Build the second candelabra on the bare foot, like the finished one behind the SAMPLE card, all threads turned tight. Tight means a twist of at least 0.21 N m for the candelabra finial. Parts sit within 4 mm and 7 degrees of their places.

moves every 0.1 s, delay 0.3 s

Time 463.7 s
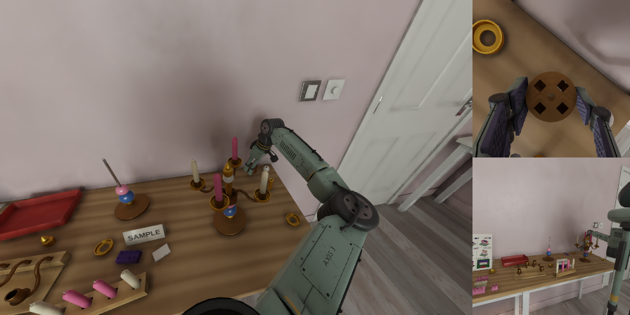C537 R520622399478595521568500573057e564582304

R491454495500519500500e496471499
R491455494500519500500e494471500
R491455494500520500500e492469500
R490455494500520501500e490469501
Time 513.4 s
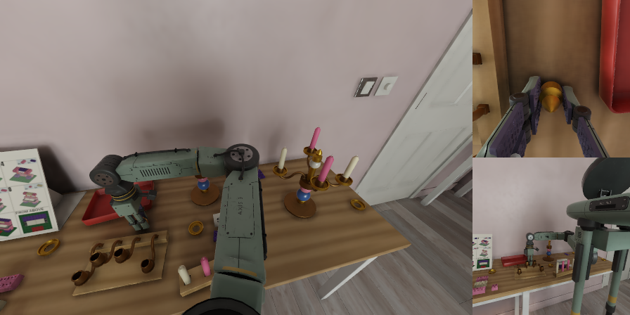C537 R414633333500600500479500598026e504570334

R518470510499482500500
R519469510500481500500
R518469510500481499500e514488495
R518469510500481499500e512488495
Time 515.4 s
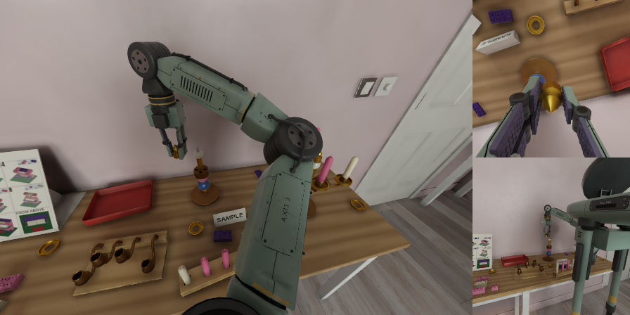C536 R455570355500600500400500504026e529546321

R517503509500490500500e509501496
R508503505500495499500
hold
hold
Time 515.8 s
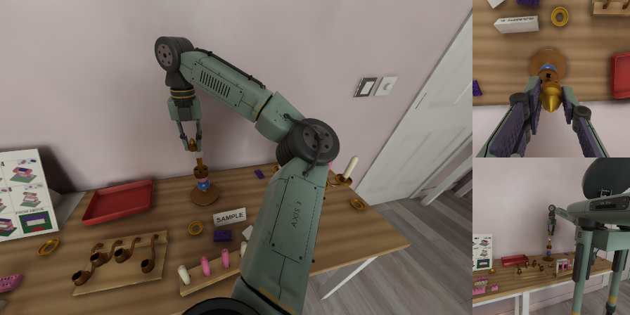C536 R465569361499600500402499482026e535546317

hold
R498501511
R496503521501500500500
R495505521
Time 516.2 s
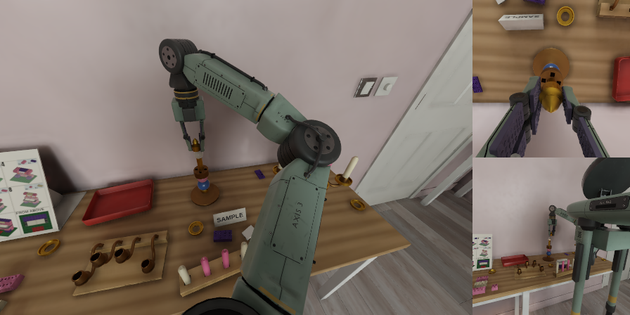C536 R467570361500600500402500479026e536546317

R496506514
R499506507
R500507502
R500508500e504502499
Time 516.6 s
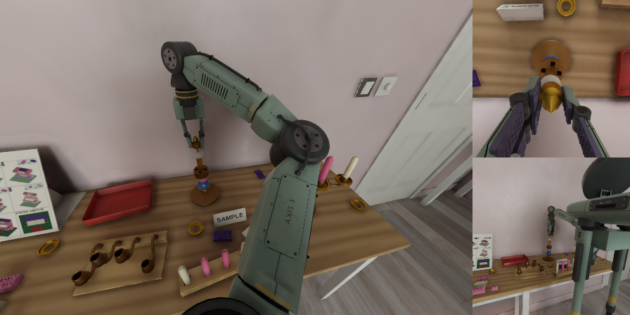C537 R465571368500600500402500479026e532547320

R500508500e504502499
R500505500e502501499
hold
hold
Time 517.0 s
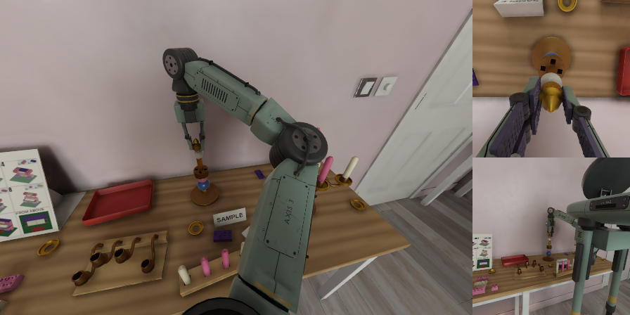C536 R465575369500600501402500479026e532549320

hold
R500500500500522501500
R500500500500545501500e502490495
R500500500500555500500
R500500500500555501500e501486493
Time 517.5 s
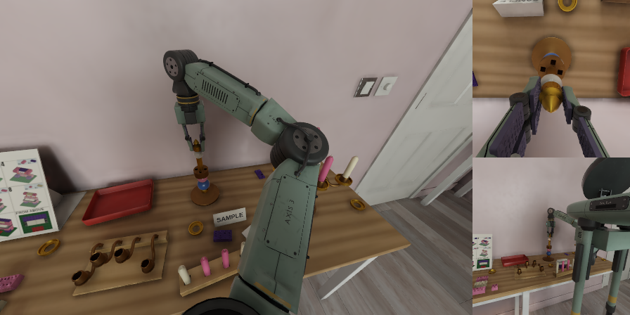C536 R465575369500600500402500482026e533549320

R500500500500555501500
R500500500500556501500e500485492
R500500500500555501500
R500500500500556501500e500494497
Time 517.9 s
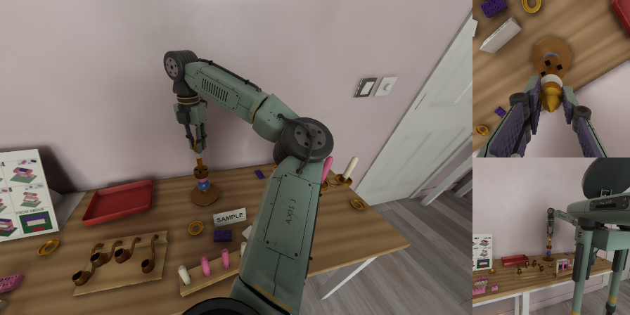C536 R465575369500600500412500548026e533545318

R500500500500554500500
R500500500500554500500e500502501
R500500500500555500500
R500500500500555500500e500500500
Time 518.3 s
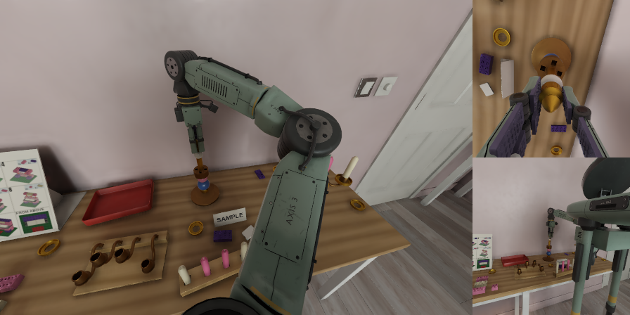C536 R465575369500600500475500597026e533540315

R500500500500555500500
R500500500500556500500e501502501
R500500500500555500500
R500500500500556500500e500499499
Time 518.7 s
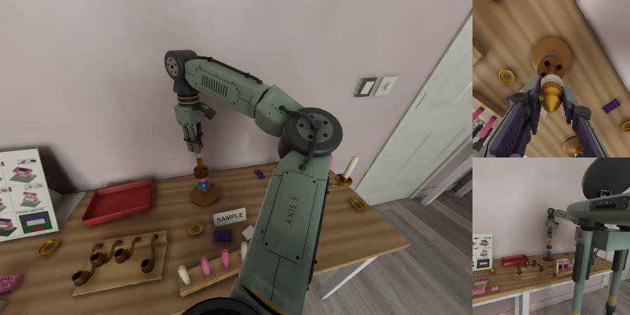C536 R465575369500600500561500579026e533539315

R500500500500555500500e500501501
R500500500500555500500
R500500500500555500500e500502501
R500500500500555500500
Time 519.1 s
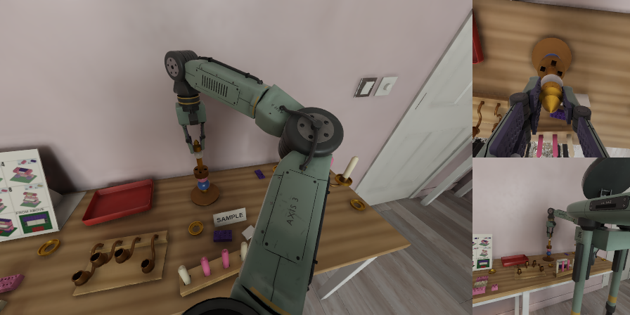C536 R465575369499600500599500511026e533540315

R500500500500555500500e500503502
R500500500500556500500
R500500500500556500500e500502501
R500500500500556500500
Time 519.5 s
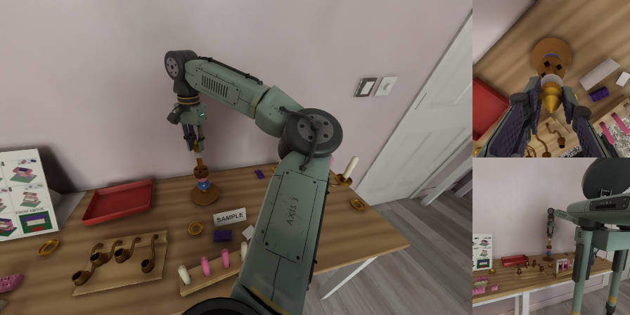C536 R465575369499600500583501444026e533539315

R500500500499555501500
R500500500500551500500
R500500500500533500500
R500500500500512500500
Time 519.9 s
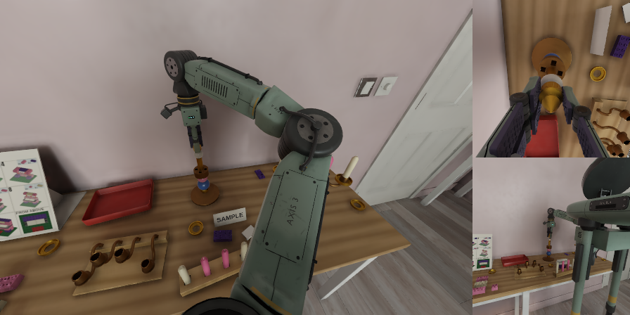C536 R465575369500600500516500401026e533539315

hold
hold
R500500500499500500510
R500500500499500500509
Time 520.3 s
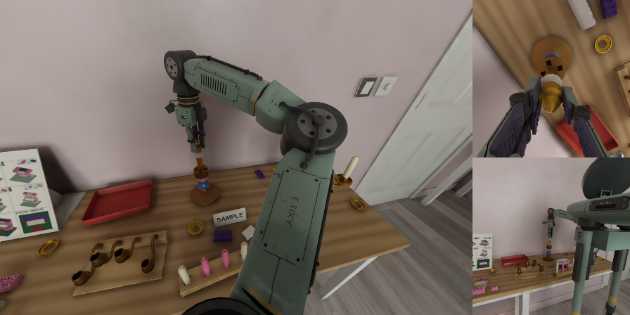C536 R465575369500600501468501405026e533536313

R500500500500500500500
hold
R500500500500497500500
R500500500500479500500e501504502
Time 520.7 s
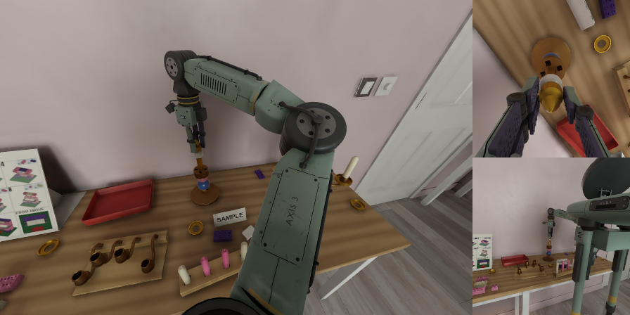C536 R465575369500600500467500405034e533536313

R500500500500459500500
R500500500500449500500e502514508
R500501500500447500500
R500500500500447500500e500513508
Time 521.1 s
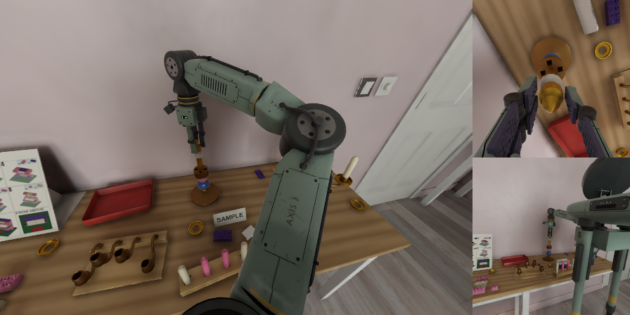C536 R465575369500600500487500401035e533537314

R500500500500448500500
R500500500500448500500
R500501500500447500500e499512506
R500500500500448500500
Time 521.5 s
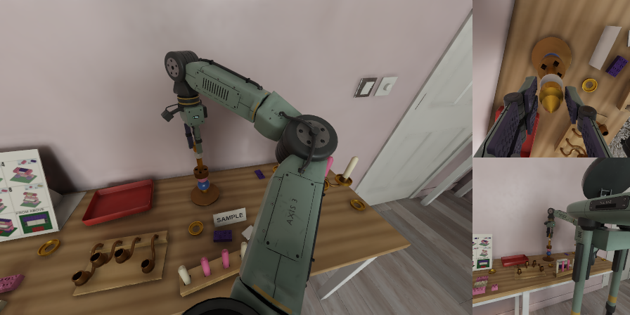C536 R465576369499600500560500420035e534544317

R501499500500448499500e498503502
R500500500500447500500e500498499
R500500500500447500500
R500500500501447500500e500498499
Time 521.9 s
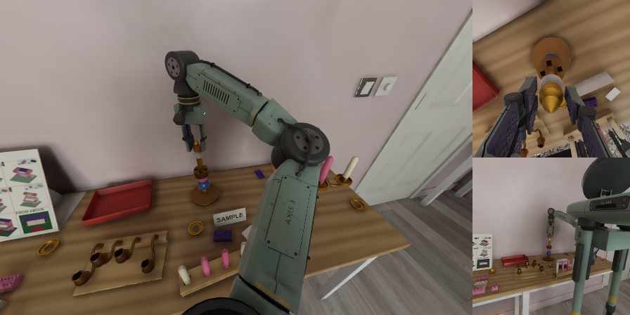C536 R465576369500600500600500495035e533549320

R500501501500447500500e501497498
R501500500500448500500
R500500500500447500500e500499500
R500501500500447500500e500497498
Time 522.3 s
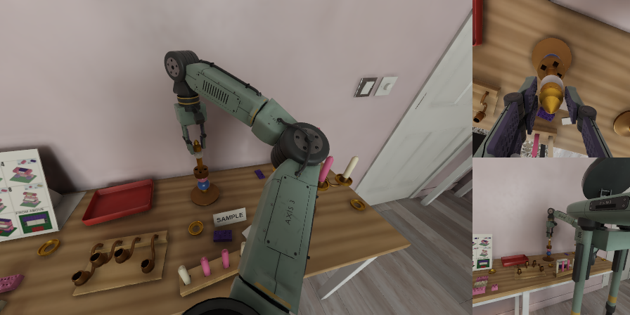C537 R465576369500600500581500559035e533549320

R500499500501448500500e499501501
R499500500500447500500e500498499
R500500500500447500500e500499500
R500500500500447500500e500502501
